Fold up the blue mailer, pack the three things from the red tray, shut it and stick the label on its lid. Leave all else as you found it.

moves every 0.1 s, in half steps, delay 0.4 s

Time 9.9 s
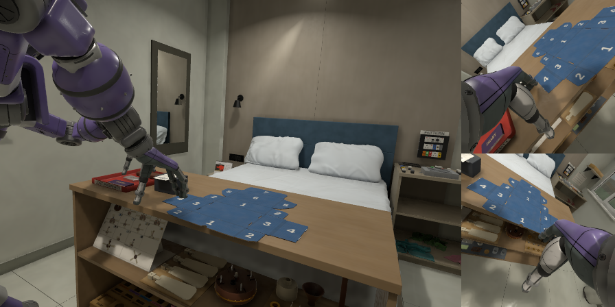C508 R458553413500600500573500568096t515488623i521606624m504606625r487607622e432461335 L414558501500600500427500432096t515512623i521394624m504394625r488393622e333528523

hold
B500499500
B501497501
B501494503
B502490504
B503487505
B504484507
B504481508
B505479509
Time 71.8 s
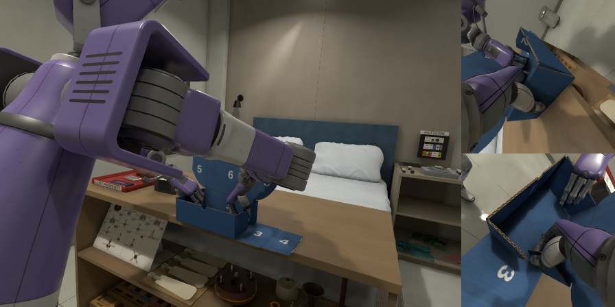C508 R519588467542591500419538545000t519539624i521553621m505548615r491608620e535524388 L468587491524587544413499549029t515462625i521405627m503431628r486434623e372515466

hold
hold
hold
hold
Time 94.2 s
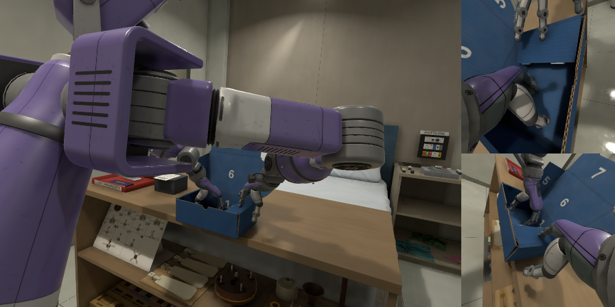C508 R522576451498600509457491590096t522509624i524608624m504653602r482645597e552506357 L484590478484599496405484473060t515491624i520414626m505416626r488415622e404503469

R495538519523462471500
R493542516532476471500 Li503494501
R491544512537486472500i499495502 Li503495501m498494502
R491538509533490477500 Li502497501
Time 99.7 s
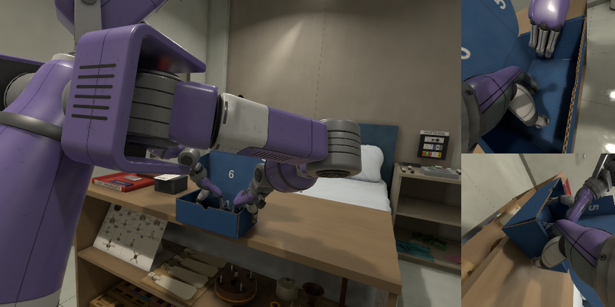C508 R522586461532586540414508550031t515536625i521585625m504579626r487574622e549511368 L485590477485599496405484473060t515491624i521416625m504415625r488415622e404503469

Rt504530485i499481497m500488497r501496499
Rt504526486i499481497m501488497
Rt503524487r500496499 Lm499500500
Rt503524487i500482497r500495499
Rt503524487m500489497r500494499
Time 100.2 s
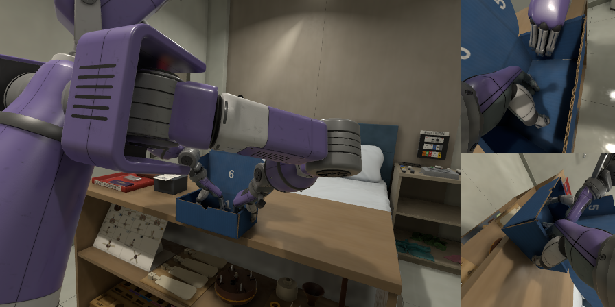C508 R522586461532586540414508551021t516543622i521580625m504578625r488574622e549511368 L485590477485599496405484473060t515491624i521416625m504415625r488415622e404503469

Li501506501
hold
hold
Rt503524487i499486497r500496499 Lm500499501
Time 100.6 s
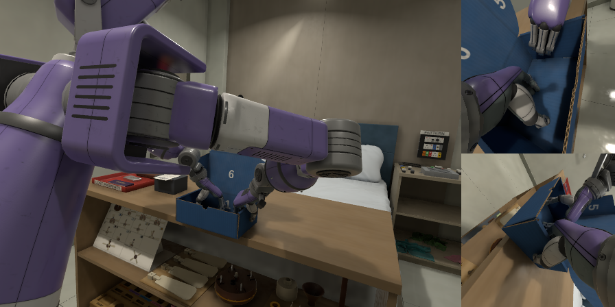C508 R523586461532586540414508551016t516545621i521576625m504575625r487573621e549511367 L485590477485599495405484473060t515491624i520416625m504416625r488415622e404503469

Rm500492498r500496499
Rr500495499
Rt503523488i500488497m501492498
Rr501495499 Li501506500m501499500
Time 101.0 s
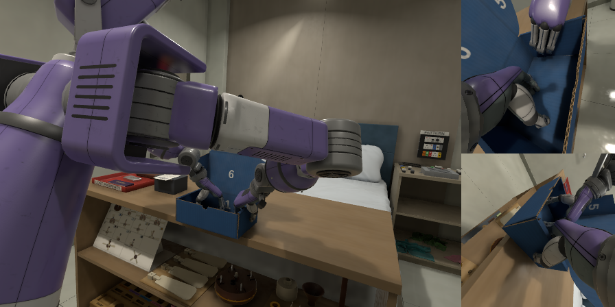C508 R523586461532586540414509551011t516547621i521573625m504572624r487571621e549511367 L485590477485599495405484473060t515491624i521415625m503416625r488415622e404503469

hold
Rt503522488i500490497m500493498 Lm501498500
hold
R495502503501500502500t502517492i500493498m500495499r500496500 Li500505500
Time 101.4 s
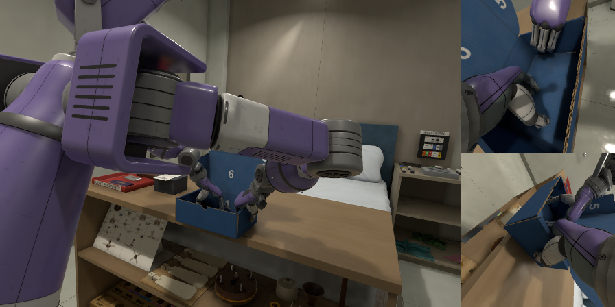C508 R523586461532586539414509551005t516550621i521569624m504569624r487569621e549511367 L485590477485599495405484473060t515491624i521416625m504416625r488415622e404503469

R495508503504500507500t501511495i500497499m500497499r500497500 Lm500498501
R497518502508498514500t501508497i500499500m500498500
R499528503511498519500t501506498i500501501m500499500
R501534502512500521500t502505498i500503500m500500501 Li500506501
R501534502512502521500t503505498i500501500m500501500r500498500
R503538501510500517500t502506498i500501500m500500499r500499500
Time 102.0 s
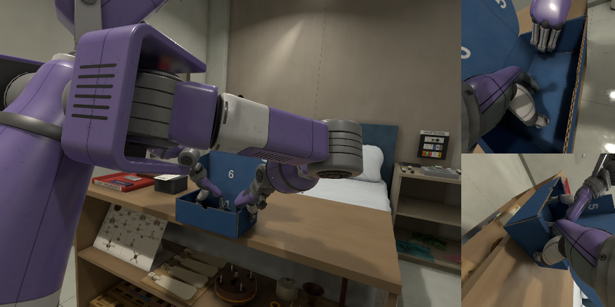C508 R523586461529586541414505551005t515548621i521568624m504569624r487569621e549513366 L485590477485599495405484473060t515491624i521416625m504416625r488415622e404503469

R506540499506498510500t502507498
R505538497503498505500i500501500r500501500
Rt503507498m500501501
Li500508500m501501500
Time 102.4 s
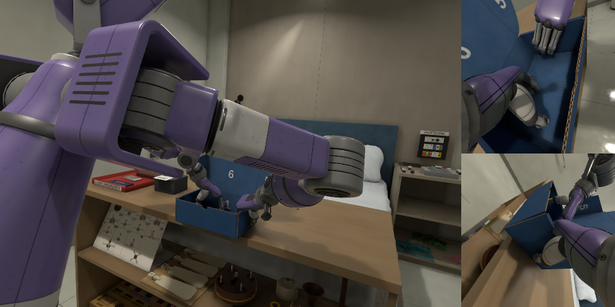C508 R522589461516586549415487551011t514544623i521570624m504569625r488568621e548522361 L485590477485599496405484473062t515491624i521414626m504414625r488415622e404503469

Rr500499500
Rt503506498
Li500509500m500501501
Ri500501500
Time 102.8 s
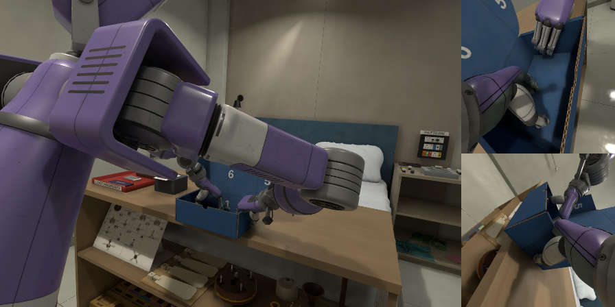C508 R522590461512586549416483552012t513543623i521571624m504569624r487569622e547524360 L485590477485599496405484473062t515491624i521414626m504414625r488415622e404503469

Rt503495501i499504500m500503500r500497500
Rt504492502m500504501 Li501509500
Rt504491502i499504500m500504501
Rt504492502i500504501m501504501r500498500
Rt501492501i500504500m501504501r500498499
Rt499492501i500504500m500504501
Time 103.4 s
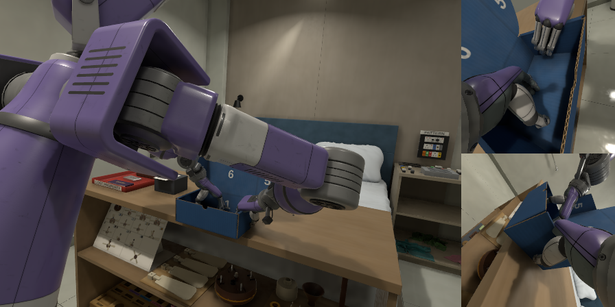C508 R522590461512586549416483552017t514541624i521574624m504571625r487568622e547523360 L485590477485599496405484473061t515491624i521415625m504415625r488415622e404503469

Rt498493501i500504500m500504501r501500499 Li500502500m499501501
Rt498493501m500504501 Li500501500
Rt499494500m500504500r501501500 Li500500501
Rm500505501 Li500499501m500502502
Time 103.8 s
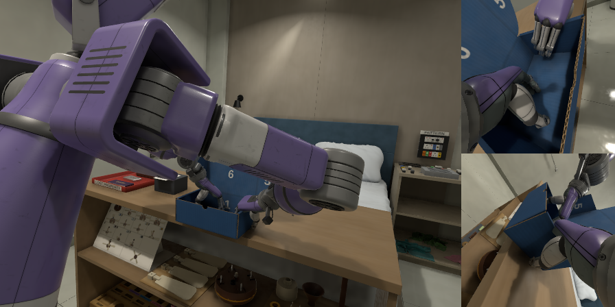C508 R522590461512586549416482551032t518531626i520579625m505577626r487567622e547524360 L485590477485599496405484473058t515491624i522420625m504415625r488415622e404503469

Rt499496500i500501501m500505501r499500501
Rt499495499i500501500m500505500 Li500498500
Rt499495499i500502500m500505500 Li500497500
R504526500501498497500t498487498i500505501m500515500 Li500496500
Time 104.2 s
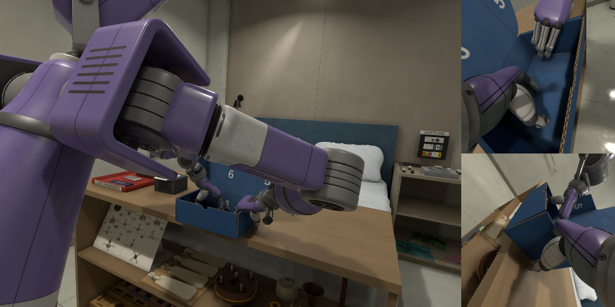C508 R522590461512586549416482551044t516522627i520582625m505582627r488568621e547524360 L485590477484599496405484473059t515491624i521420625m504414625r488415622e404503469

R500508500492496502500i500504501m500515500 Li500495500m500503502
R496482500483496507500i500504501m500515499r500499499e505474518 Li500494500
R489446504472500511500i500505500m500515497 Lm500503502
R485422502465508515500i500505500m500515496 Li499491500
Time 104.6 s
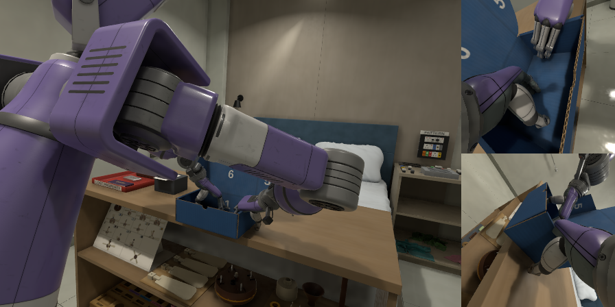C508 R522590461512587549416482551054t515517626i520584625m505589628r487569622e547524360 L484590477484599496405484473059t515491624i521420626m504414625r488415622e404503469

R489422492462520514500t501501500i500505500m500515495 Li499490500
R498430485464532513500t501503500i500504500m500515494 Lm500501502
R512446477473540513500i500504500m500515494e510442485 Li500491500
R526464469485548511500i500504500m500514493 Li500490500
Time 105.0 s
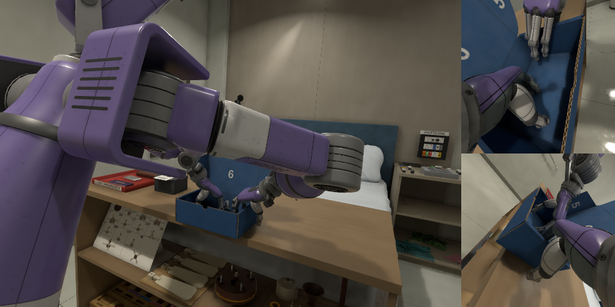C508 R520582460506594533417486554078t514507625i520591626m505610626r487568621e548517365 L485590477484599496405484474058t515491624i521420625m504416625r488415622e404503469

R539482467498554508500i500505499m500514491
R545494466504556507500t500501500i501507498m500513491 Li500490500
R544496468508556507500i501506498m500510493
R543496471508558507500m500506495
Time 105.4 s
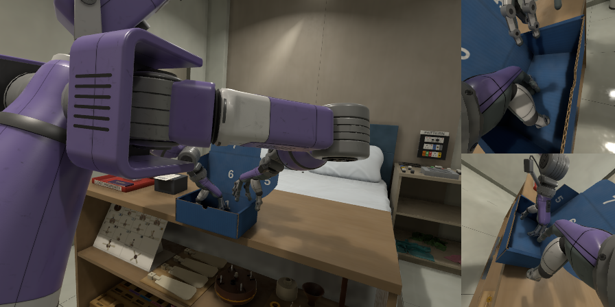C508 R521568455501600510435493576089t514509625i520597626m505630619r487568621e550504365 L485590477484599496405484474059t515491624i521418625m504415625r488415622e404503469

R544496476508558507500m500505496 Li500489499
R545496486510558506500m500504497 Lm499502501
R544494505511552503500i500503499m500503498 Li501490499
R542496525509538504500m500503498 Li501491500
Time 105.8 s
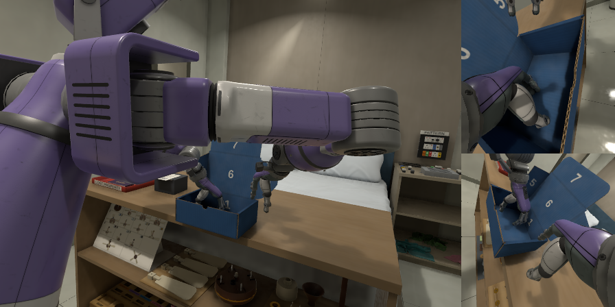C508 R530566447501599514472487595096t514510625i521602625m504645609r487568621e553499351 L485590477484599496405484473060t515491624i521417625m504415625r488415622e404503469

R535496549508518502500m500503497
R521498557507504501500 Li501492500
R500500541504496500500
R485500513502496499500
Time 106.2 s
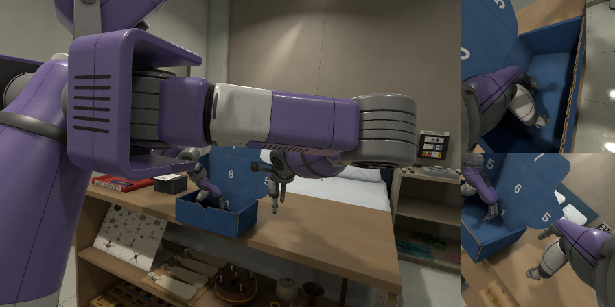C508 R539564446504598520512480597096t514510625i521604625m504650605r487568621e553502342 L485590477484599496405484473061t515491624i520415625m504415625r488415622e404503469

R474498490500500500500m500501500e501498493
R464498477500504500500e501498486
R457498472499508498500m506501500 Li502492500
R450498473499508498500m511500500
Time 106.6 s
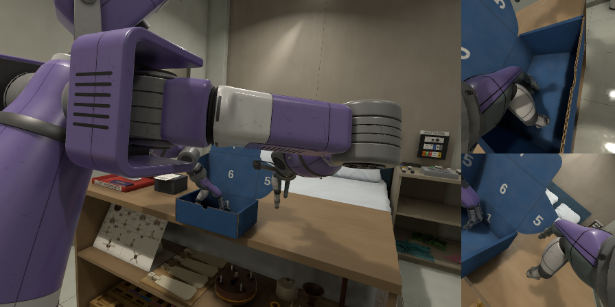C508 R542563455504597524515476596096t514510625i521605624m504653602r487568621e553504349 L485590477484599496405484474061t515491624i521415625m504415625r488415622e404503469

R447498479m512503497
R446498485m512504494
R453498494497486499500m512504494 Li502493501
R463496503497474499500
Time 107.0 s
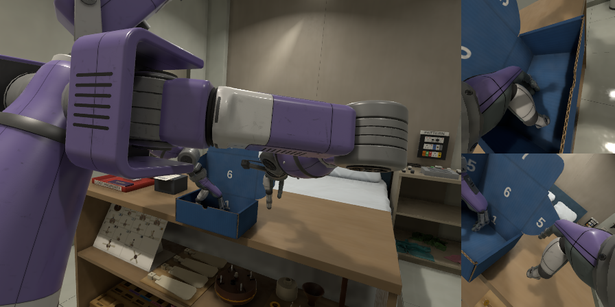C508 R534562448506597525523475594096t514510625i521605624m499654602r487568621e553504345 L485590477484599496405484473061t515491624i521415625m504415625r488415622e404503469

R479494512497460499500m503500499
R495494516497454499500m495500500
R512494516497458499500m490499502e500462509
R521496513496464500500m489494506e500454516
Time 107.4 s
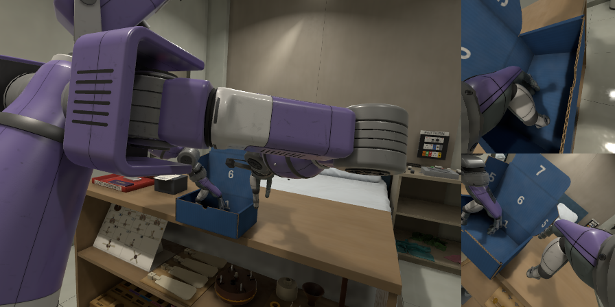C508 R525561446504597525517475595096t514510625i521605624m510658596r487568621e553505345 L485590477485599496405484473060t515491624i521415625m504416626r488415622e404503469

R525496516495466498500m492493508e500468516 Li501494500
R525498520496464497500m499494506e499496526
R522498527497464499500m509496504e499514526 Lm500499500
R511502535497470499500m512500500e497520539 Lm500499500
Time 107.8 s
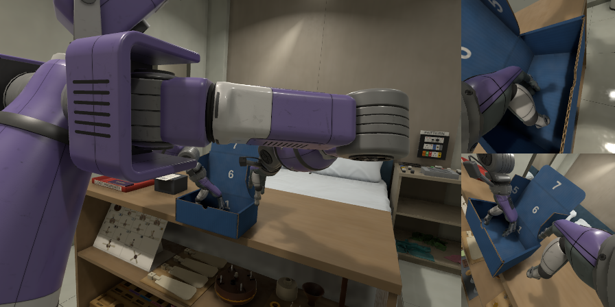C508 R524560449497597523488477596096t514510625i521605624m501656599r487568621e553500346 L484590477485599495405484473060t515491624i521415626m504416626r488415622e403503469

R498504542497478499500m512505496e494514547
R488506544495492498500m512508492 Li501495500
R481506547492504498500m511509488 Lm501499500
R483508547492514498500m505505493
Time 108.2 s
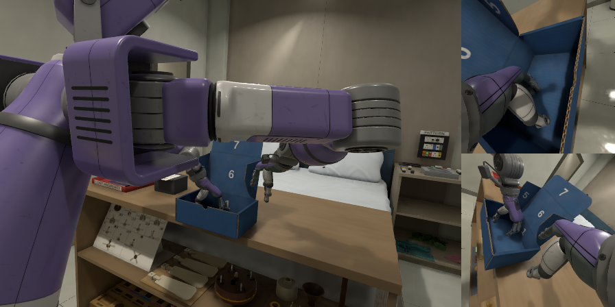C508 R530558454492598520462479590096t515510625i521605624m501648607r487568621e553499353 L484590477485599495405484473060t515491624i521415626m504417626r488415622e403503469

R487510542494518497500m495504494 Li500495500m501499500
R492510530495514496500m488505494 Li500496500m500498500
R496506518m488504494
R499504507498502501500m488504494
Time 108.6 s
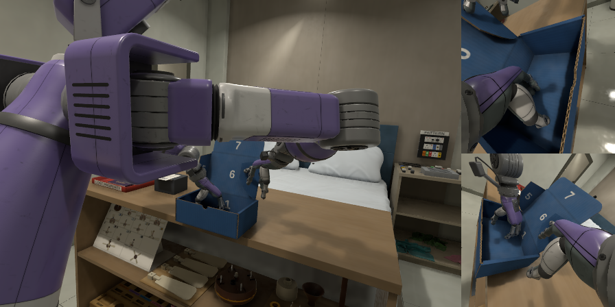C508 R526560463493599515463483591096t515510625i521605624m515656599r487568621e551498364 L484590477485599495405484473060t515491624i522414625m504416625r488415622e403503469

R503502501498502501500m488503494
R501496481m490503493 Li500497500
R497490458m496502497
R499486436m505501499e514480439 Li500497501
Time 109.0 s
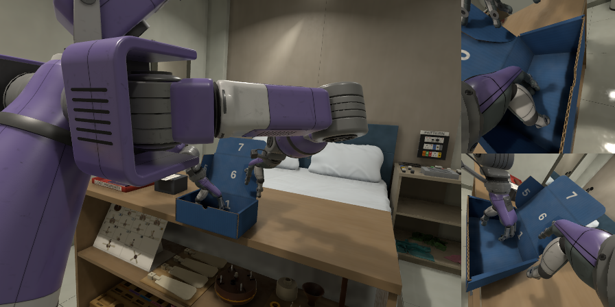C508 R525561467495599514468486594096t514510625i521605624m503659596r487568621e549496369 L484590477485599495405484473061t515491624i521414625m504416625r488415622e403503469

R504486422497502499500m512499502 Li500498501
R514490414495504498500m512494509 Lm500497501
R523496414491506500500m512489513
R525498410487510498500m504490512 Li500498501
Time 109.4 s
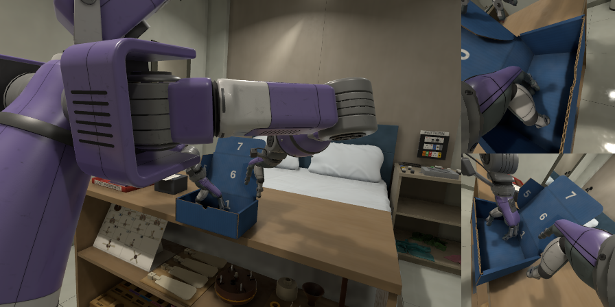C508 R524558459496599514469486594096t514510625i521605624m498661591r487568621e551493361 L484590477485599495405484473060t515491624i521414625m504416625r488415622e403503469

R521502408482512496500m496497504
R516502427482510496500m493502499 Li500498501
R507502459487506498500m495503497
R504502482m497501498 Li500499501
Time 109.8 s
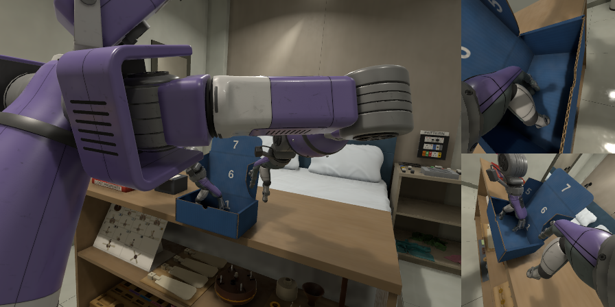C508 R528556439498600509474491596096t514510625i521605624m512651604r487568621e553493342 L485590477485599495405484473060t515491624i521415625m504416625r488415622e403503469

Rm499503497
Rm499505494
R502502503 Lm500497500
R503500505t500512500i500498501m500491508r500499500
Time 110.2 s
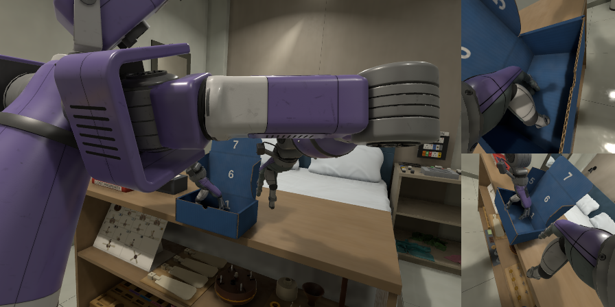C508 R530556427500600501479499598096t515510625i521605624m505653603r487568621e552494333 L485590477485599495405484473061t515491624i521415625m504416625r488415622e403503469

R498490522499504498500t500518500i500493501m500443526r500496500e504484523
R493474545497512495500t500515500i500488501m500441523
R489456570492518491500t501512499i500488500r500496500 Li501499500
R486444590490524487500i500489500 Lm500499500
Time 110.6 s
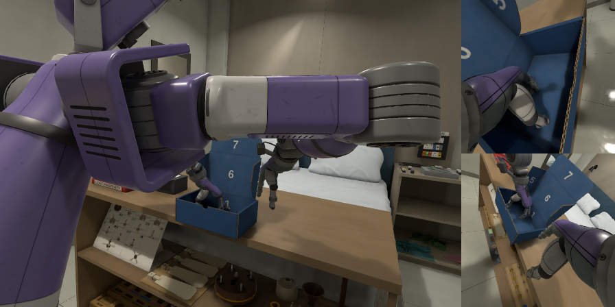C508 R530556427500600500479500598096t515511625i521605624m504656599r487568621e552494333 L485590477485599495405484473061t515491624i521415626m504415625r488415622e403503469

R484436603490528487500i500489500m500491500 Lm500500501
R483438604490528487500t500501500i500488500m500488500e466440623 Lm500500501
R483436604492526486500i500489500m500488500e451438621
R484436603491526484500i500488500m500488500 Lm500500501
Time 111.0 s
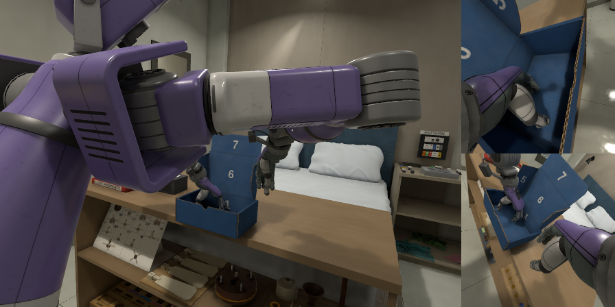C508 R529549438505600496489504599049t515529624i521591625m504596625r487563621e552488343 L485590477485599495405484473061t515491624i521415626m504414625r488415622e403503469

R483438601491526484500i500488500m500488500
R483436604492528486500i500487500m500488500
R484440598492526486500t500497500i500494500m500488500
R488442596490524487500t500499500m500494500r500502500 Lm500501501
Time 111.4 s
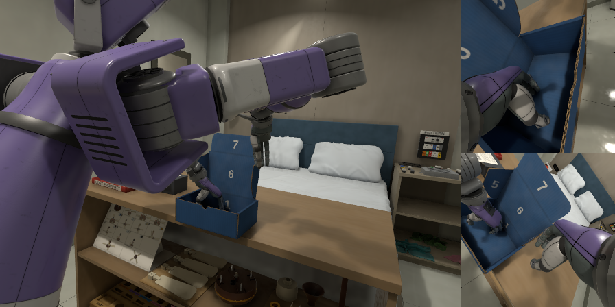C508 R526535460513598487510512599034t515531624i521577626m504583625r487562621e546475370 L485590477485599495405484473061t515491624i521416625m504414625r488415622e404503469

R489452582493520488500t501512497i500493498m500499499r500501500
R491468558495514491500t500502500i500498500m500497500
R496476546496512493500t500504499i500496499m500497500r500499500 Lm499501501
R497476543499510494500t501510496i499492498m500494499
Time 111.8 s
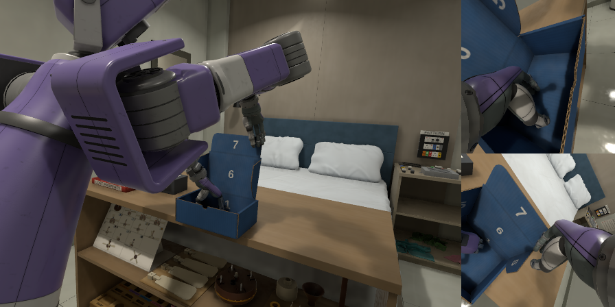C508 R522519483519595475534517592021t515530624i521564626m504567625r487563621e522469400 L485590477485599495405484473061t515491624i521416625m504415625r488415622e404503469

R497484531499506494500t502517493i499489496m500493498
R499492519t499493502i500504501m500499500
R502498508499502498500m500501501
Lm499502501
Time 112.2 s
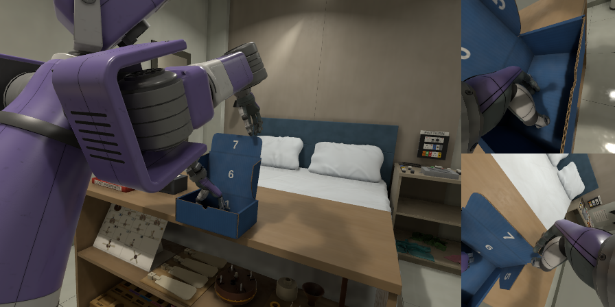C508 R520513493521593470543518588011t516536623i521560625m504564625r487563621e507471410 L485590477485599496405484473060t515491624i521416625m504415625r488415622e404503469

R502502503
hold
Li501498500
R501514502502500503500
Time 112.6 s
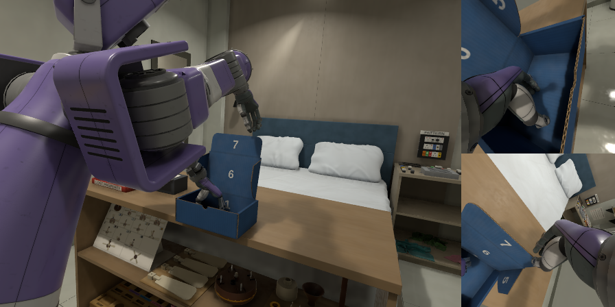C508 R520511496522592469546518587012t515534624i521561625m504562625r487563621e496475416 L485590477485599496405484473060t515491624i521416625m504415625r488415622e404503469

R502532499504502507500e549506486
R502548495504502511500 Li501498501
R501562493506502515500 L485528497497500511500i501497501
R498568492511504515500
R497566490514504513500
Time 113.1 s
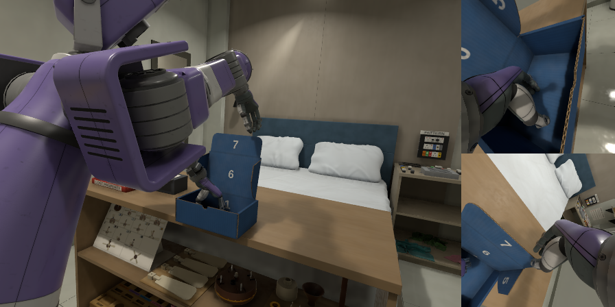C508 R519512496522593470546518587015t515532624i521562625m504562625r487563621e497475416 L485590477485599496405484473061t515491624i521416625m504415625r488415622e404503469

R499546489524502502500
R499524489538500490500
R495510487548498484500
R492506486554498481500
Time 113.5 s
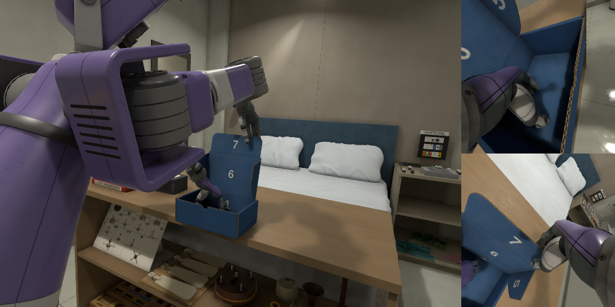C508 R519526494511596476546517587015t515532624i521562625m504562625r487563621e515479409 L485590477485599496405484473060t515491624i521416625m504415625r488415622e404503469

R491508484555498480500e545502454
R489508485555496483500e534512467
R493510492556494485500 Lm500501501
R500516500555494483500
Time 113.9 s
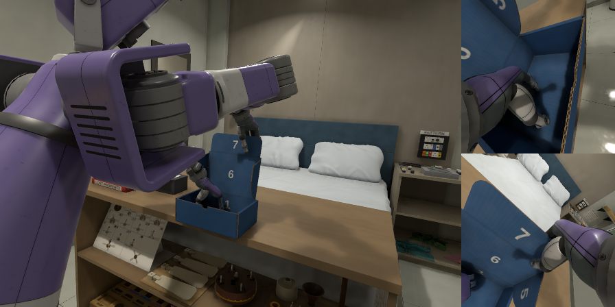C508 R519530492518598501546491588015t515532624i521562625m504562625r487563621e526478400 L485590477485599495405484473060t515491624i521416625m504416625r488415622e404503469

R508524509558494481500t501502500
R513530518557494479500t502503500e505576509
R514536520555494476500t502504500i500498500e494578517
R513538518556496473500i500497500e483584523
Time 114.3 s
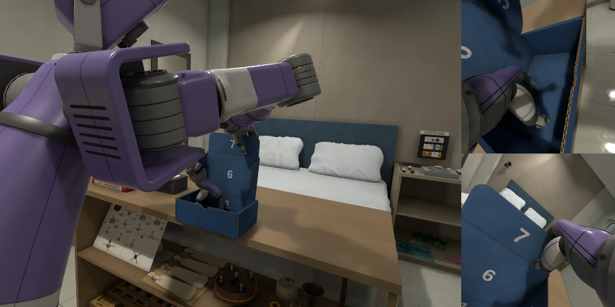C508 R517531491531583546538445574018t514529625i521563625m504562625r487562621e536484391 L485590477485599495405484473060t515491624i521415626m504415625r488415622e404503469

R510538513554498474500t502504499e477584524
R505534509550498474500i500496499e469578527
R503526505537500479500e470558524 Li500498500
R504516503523502487500t501499500
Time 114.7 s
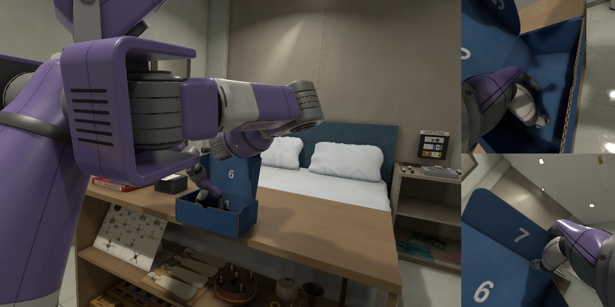C508 R519533494538556573526417550018t514530625i521564626m504562625r487562621e537495393 L485590477485599496405484473061t515491624i521415626m504415626r488415622e404503469

R504510503512502493500t500498501 Lm500501500
Rt499497501
Rt499496501i500499500
hold
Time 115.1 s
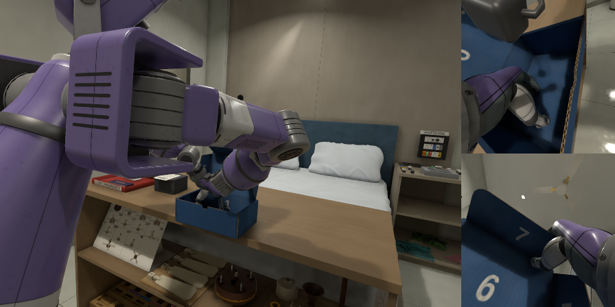C508 R519537495544519588509402517012t516534624i521561625m504562625r487562621e531511398 L485590477485599496405484473060t515491624i521416625m504416625r488415622e404503469

Rt499495500
Rt499495501
R505506504500502500500t499493501i500501500m500501500r500501500 L486528496
R503500501493502504500t499487501i499508500m500507500r500507500
R500492496482502508500t499480501i499515500m500512501r500511500
R496480489469504515500t499474499i499521499m500515500r501512501 Lm501502501
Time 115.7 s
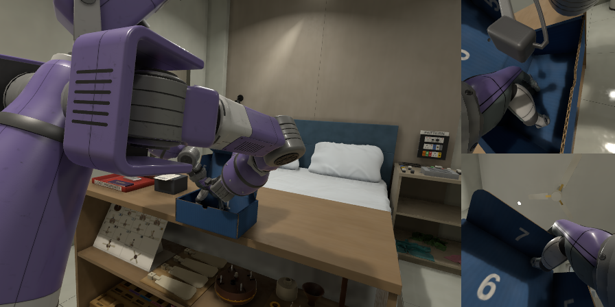C508 R519537495544515589507401514013t516533624i521561625m504562625r487562621e530512398 L485590477485599495405484473061t515491624i521415625m504415625r488415622e404503469

R492474482461504520500t499471497i500524498m500516500r500514501e529438474
R488464475457502522500t500485499i500522498m500515500r500514500e529426470
R484454468457500522500t500498500i500515498r500512499e526426465
R478446453458500519500t501506502i500499501e521422460
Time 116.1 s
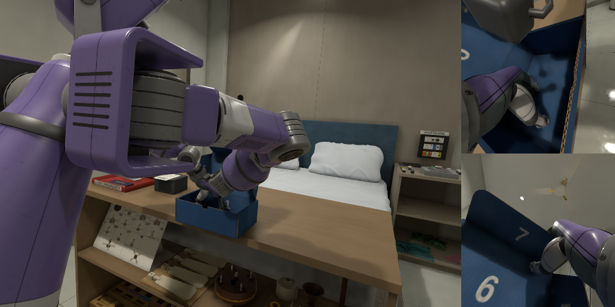C508 R519536494543526586512403523037t515520625i520573625m504571625r487571621e532509397 L485590477485599495405484473061t515491624i521415625m504415625r488415622e404503469

R475440439460500518500i501492502r500503500e518422455 Lm501501501
R483454425461496517500i501491502e524436436 Li499498501e508512498
R498482414463492516500t500501500e529454422
R516510411465488515500i500498500e534474405
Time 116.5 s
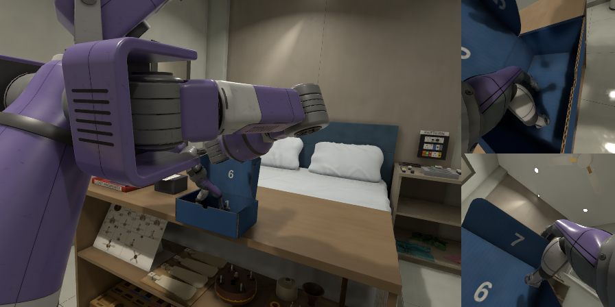C508 R515528486537558572527419551076t515502624i520598623m504588625r488587621e539495390 L485590477485599495405484473060t515491624i521415625m504416625r488415622e404503469

R528532406463486516500e537494390
R536542404463486516500e529506385 Li499499500
R541546401462484514500e523512377 Lm500499500
R547548407463484512500e514518382
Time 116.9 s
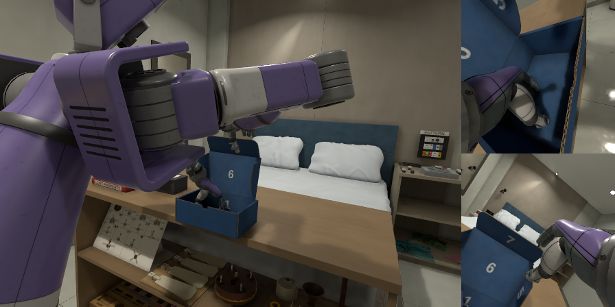C508 R512521468526580554533440573068t515505625i521589625m504588625r488589622e544481376 L485590477485599495405484473060t515491624i521415626m505416626r488415622e404503469

R553550415465486511500
R559550425467488511500 L486528496i500499501m500499500
R567552432468488509500
R572554437467488507500
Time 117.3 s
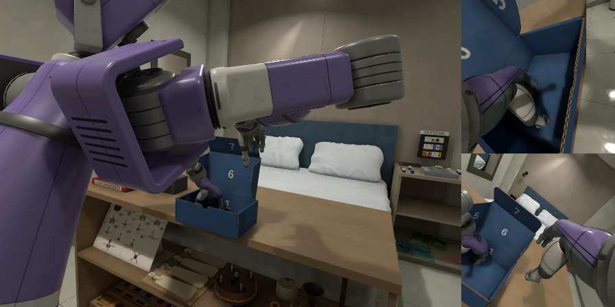C508 R519530445512594532528466590068t515505625i521588625m504588625r488589622e551481351 L485590477485599495405484474060t515491624i521415625m504416625r488415622e403503469

R578556438467490507500
R562544451475492505500
R545532466481494504500
R526520481488496502500
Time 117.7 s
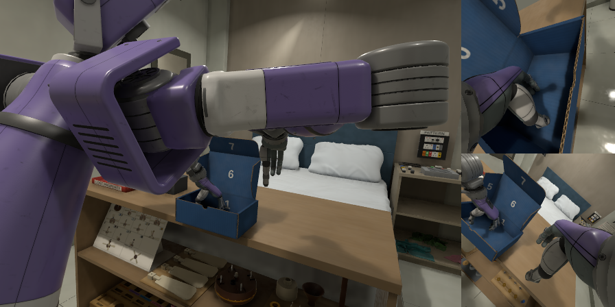C508 R534543425501600506520494598068t515505625i521588625m504588625r488589622e551490327 L485590477485599495405484473060t515491624i520415625m504416625r488415622e403503469

hold
R502502503499500498500 Li501500500
hold
Lt500501500i501499500m500499500r500499500
